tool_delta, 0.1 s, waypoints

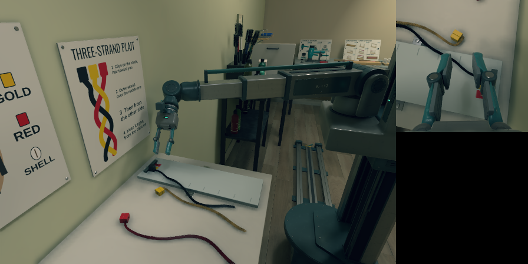R -130 384 665, -12 67 -74, -99 -2 15, 29. Base. Camera 1271, -1 43 90, 100 2 0

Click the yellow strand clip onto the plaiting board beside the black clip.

R522468554536448450497 B500500500
